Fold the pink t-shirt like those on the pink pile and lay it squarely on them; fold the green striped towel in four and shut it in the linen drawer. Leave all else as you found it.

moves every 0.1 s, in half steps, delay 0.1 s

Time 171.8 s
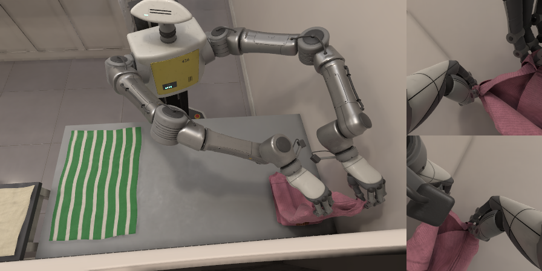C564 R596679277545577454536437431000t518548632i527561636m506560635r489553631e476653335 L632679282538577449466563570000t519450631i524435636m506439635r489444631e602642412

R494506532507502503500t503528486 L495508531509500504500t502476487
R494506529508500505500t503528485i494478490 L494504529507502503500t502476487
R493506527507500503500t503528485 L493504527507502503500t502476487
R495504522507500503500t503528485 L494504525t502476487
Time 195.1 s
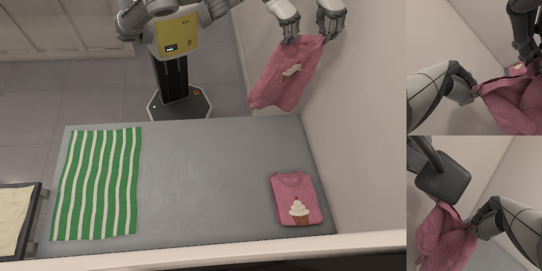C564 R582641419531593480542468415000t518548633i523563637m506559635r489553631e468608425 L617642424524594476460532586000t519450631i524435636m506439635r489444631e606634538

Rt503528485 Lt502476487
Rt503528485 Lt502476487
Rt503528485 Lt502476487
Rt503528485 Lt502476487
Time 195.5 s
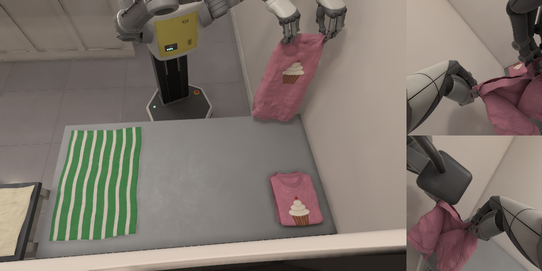C564 R582641420531593480542468415000t518548633i523563637m506559635r489553631e468608426 L617642424524594476460532586000t519450631i524435636m506439635r489444631e606634538

Rt503528485 Lt502476487
Rt503528485 Lt502476487
Rt503528485 Lt502476487
Rt503528485 Lt502476487
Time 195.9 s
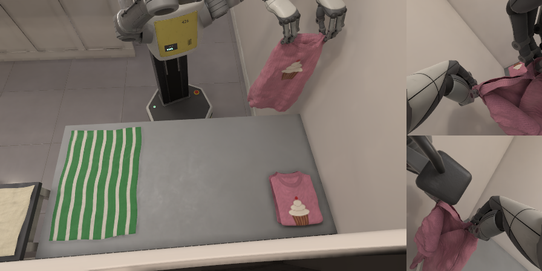C564 R582641420531593480542468415000t518548633i523563637m506559635r489553631e468608426 L617642424524594476460532586000t519450631i524435636m506439635r489444631e606634538

Rt503528485 Lt502476487
Rt503528485 Lt502476487
Rt503528485 Lt502476487
Rt503528485 Lt502476487
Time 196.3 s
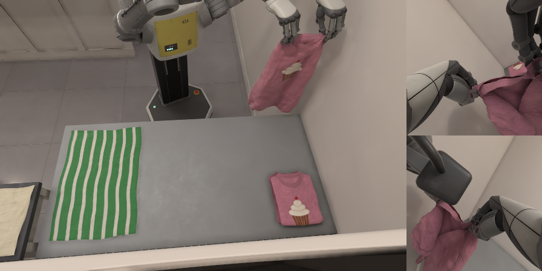C564 R582641420531593480542468415000t518548633i523563637m506559635r489553631e468608426 L617642424524594476460532586000t519450631i524435636m506439635r489444631e606634538

Rt503528485 Lt502476487
Rt503528485 Lt502476487
Rt503528485 Lt502476487
Rt503528485 Lt502476487
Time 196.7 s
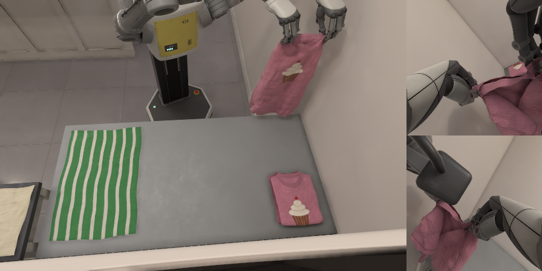C564 R582641420531593480542468415000t518548633i523563637m506559635r489553631e468608426 L617642424524594476460532586000t519450631i524435636m506439635r489444631e606634538

Rt503528485 Lt502476487
Rt503528485 Lt502476487
Rt503528485 Lt502476487
Rt503528485 Lt502476487
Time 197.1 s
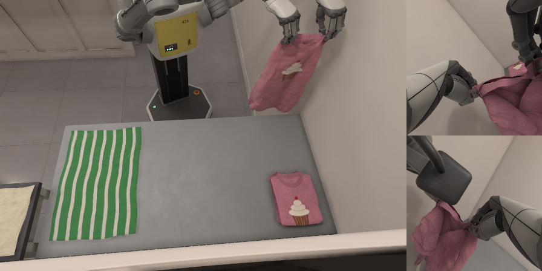C564 R582641420531593480542468415000t518548633i523563637m506559635r489553631e468608426 L617642424524594476460532586000t519450631i524435636m506439635r489444631e606634538

Rt503528485 Lt502476487
Rt503528485 Lt502476487
Rt503528485 Lt502476487
Rt503528485 Lt502476487
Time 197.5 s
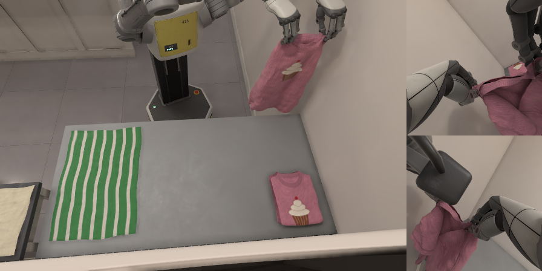C564 R582641420531593480542468415000t518548633i523563637m506559635r489553631e468608426 L617642424524594476460532586000t519450631i524435636m506439635r489444631e606634538

Rt503528485 Lt502476487
Rt503528485 Lt502476487
Rt503528485 Lt502476487
Rt503528485 Lt502476487
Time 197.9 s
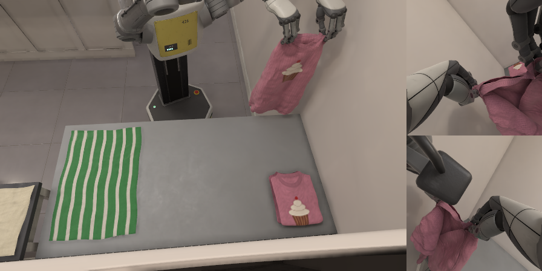C564 R582641420531593480542468415000t518548633i523563637m506559635r489553631e468608426 L617642424524594476460532586000t519450631i524435636m506439635r489444631e606634538

Rt503528485 Lt502476487
Rt503528485 Lt502476487
Rt503528485 Lt502476487
Rt503528485 Lt502476487
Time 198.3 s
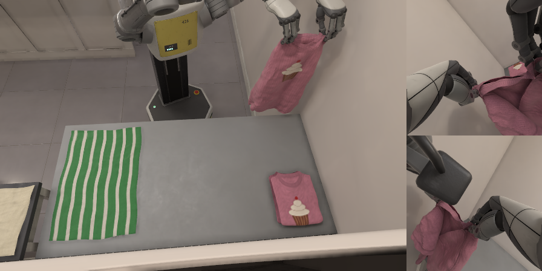C564 R582641420531593480542468415000t518548633i523563637m506559635r489553631e468608426 L617642424524594476460532586000t519450631i524435636m506439635r489444631e606634538

Rt503528485 Lt502476487
Rt503528485 Lt502476487
Rt503528485 Lt502476487
Rt503528485 Lt502476487
Rt503528485 Lt502476487
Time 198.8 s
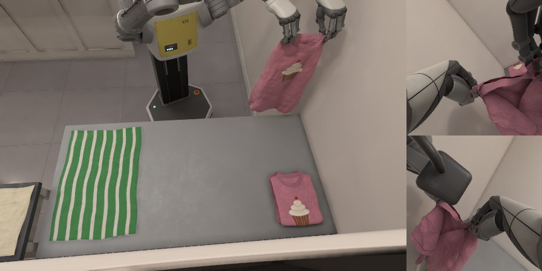C564 R582641420531593480542468415000t518548633i523563637m506559635r489553631e468608426 L617642424524594476460532586000t519450631i524435636m506439635r489444631e606634538

Rt503528485 Lt502476487
Rt503528485 Lt502476487
Rt503528485 Lt502476487
R497500502t503528485 L497500502t502476487
R494508506t503528485 L496506505t502476487
R495516510499500498500t503528485 L494514509497500499500t502476487
R494522513497500499500t503528485 L494520513t502476487
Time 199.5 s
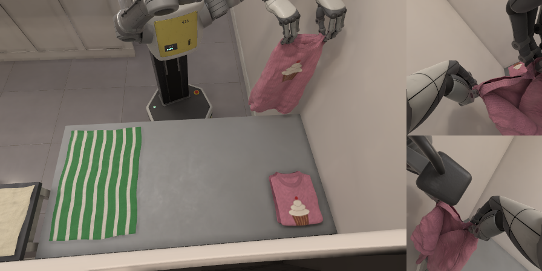C564 R582642420531593480542468415000t518548633i523563637m506559635r489553631e468608426 L617643425524594476460532586000t519450631i524435636m506439635r489444631e606634538

R492526514497500499500t503528485 L494526513496502498500t502476487
R492530514497500499500t503528485 L495530515t502476487
R494534513496500498500t503528485 L494536513496500498500t502476487
R495540510t503528485 L494540509t502476487
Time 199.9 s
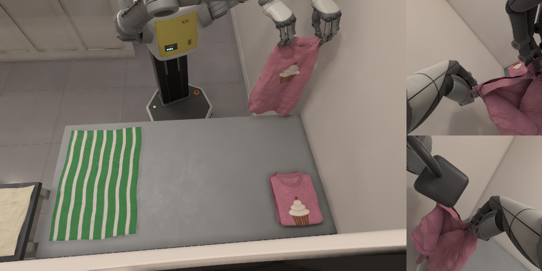C564 R581647423532592478542466416000t518548633i523563637m506559635r489553631e468609425 L617648427525593474461535585000t519450631i524435636m506439635r489444631e607638543

R494544506497500499500t503528485e510512494 L496544505497500499500t502476487
R495548503497500499500t503528485e510514494 L497546502497500499500t502476487
R497552502t503528485e511518491 L497550502t502476487
R497556502498498497500t503528485e513522487 L497554502497500499500t502476487
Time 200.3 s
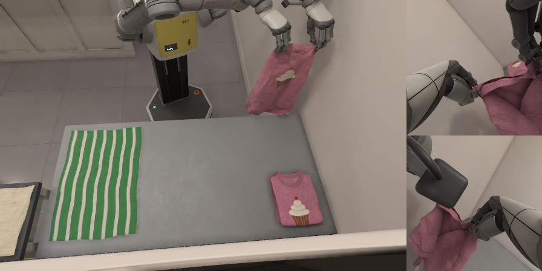C564 R581657424533591476542463417000t518548633i523563637m506559635r489553631e469611423 L617657428526592472461537584000t519450631i524435636m506439635r489444631e607641546

R496558500t503528485 L496558500496500498500t502476487
R496560500496498498500t503528485 L496560500496498498500t502476487
R497562499t503528485 L496560500t502476487
R497566499497498499500t503528485 L497562499497498499500t502476487
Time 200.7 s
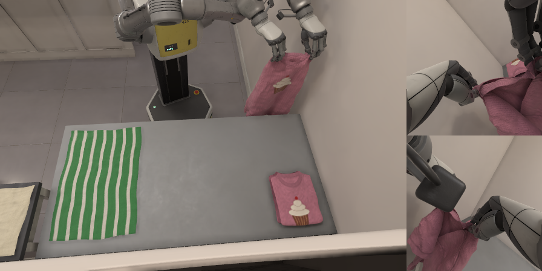C564 R581669423535590475542461418000t518548632i523563637m506559635r489553631e472615421 L616669428528591470461539583000t519450631i524435636m506439635r489444631e607644549

R497564499t503528485e520530490 L497564499t502476487
R496564500497500499500t503528485e522530494 L496564500497500499500t502476487
R496564500496500498500t503528485e523532495 L497562502t502476487
R496564500t503528485e523536491 L497562502496500498500t502476487
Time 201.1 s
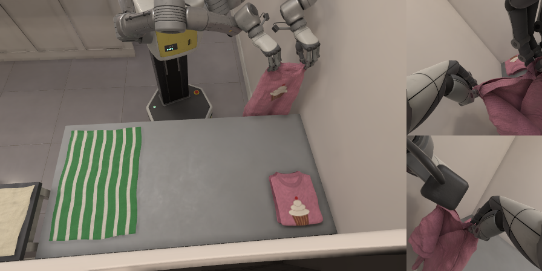C564 R581682423535590473542460419000t518548632i523563637m506559635r489553631e475621418 L617683427528591469461541582000t519450631i524435636m506439635r489444631e608646550

R497562499499500498500t503528485e524536493 L497562499t502476487
R497560499497500499500t503528485e524536493 L496558498t502476487
R496558500t503528485e522536494 L497556499499500498500t502476487
R496556500497500499500t503528485e520536495 L497552499t502476487
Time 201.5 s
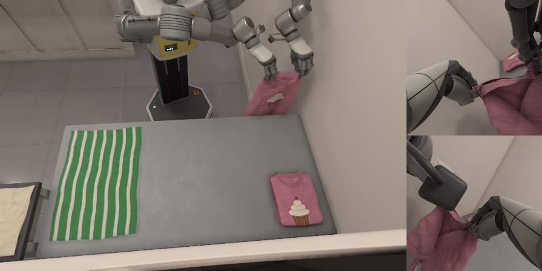C564 R581696423536589472542458420000t518548632i523563637m506559635r489553631e479628417 L617696427529590467461542582000t519450631i524435636m506439635r489444631e608647549

R497552499t503528485e518534496 L496552500497500499500t502476487
R497548499499500498500t503528485e518534496 L496548500t502476487
R497544499499500498500t503528485e517532497 L497544499497500499500t502476487
R496540500t503528485e515530498 L497540499t502476487
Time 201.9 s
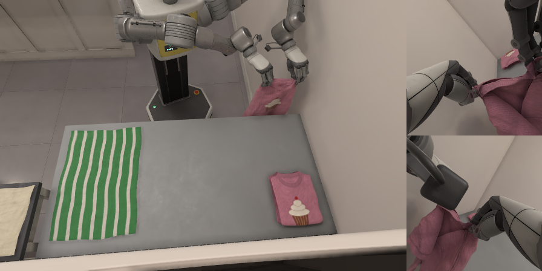C564 R581707422536588471542456420000t518548632i523563637m506559635r489553631e483634416 L617707427529589466461544581000t519450631i524435636m506439635r489444631e609647546

R496536500497500499500t503528485e516528500 L497534499t502476487
R497532499t503528485e513526499 L496530500499500498500t502476488
R497528499499500498500t503528485e512522500 L496526500t502476488
R498522501t503528485 L498522501t502476487
